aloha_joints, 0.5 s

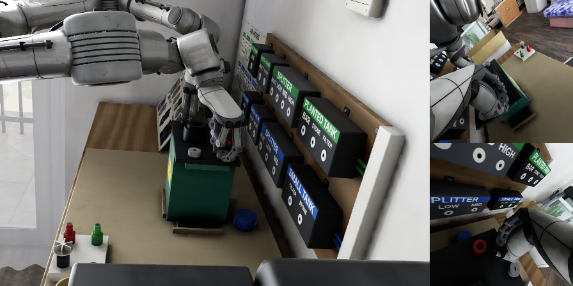R joints 102 37 -91 95 78 -100 131, 705 -92 220, -1 1 -100, 57 -82 -1, 19, tips 16 32 133, 25 68 135, 6 68 135, -11 46 60. L joints 90 56 -74 96 124 -63 -42, 640 101 220, 1 1 -100, 9 100 1, 19, tips 16 -33 134, 25 -68 135, 7 -69 135, -11 -47 60. Torso joints 656. Base. Camera 517 -941 623, 18 90 -40, 98 -13 14
[1.573, 0.984, -1.289, 1.672, 2.167, -1.091, -0.737, 0.18, 0.016, -0.033, 0.134, 0.025, -0.068, 0.135, 0.007, -0.069, 0.135, -0.011, -0.047, 0.060, 1.781, 0.653, -1.591, 1.656, 1.370, -1.740, 2.286, 0.19, 0.016, 0.032, 0.133, 0.025, 0.068, 0.135, 0.006, 0.068, 0.135, -0.011, 0.046, 0.060, 0.656, 0.000, 0.000, 0.000]

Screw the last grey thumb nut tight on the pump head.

[1.557, 0.806, -1.186, 1.381, 2.298, -1.530, -1.291, 0.04, 0.015, -0.044, 0.131, 0.024, -0.062, 0.133, 0.007, -0.063, 0.132, -0.011, -0.046, 0.061, 1.941, 0.474, -1.819, 1.353, 1.785, -1.788, 2.635, 0.04, 0.015, 0.043, 0.130, 0.024, 0.062, 0.133, 0.007, 0.062, 0.133, -0.011, 0.046, 0.060, 0.656, 0.000, 0.000, 0.001]
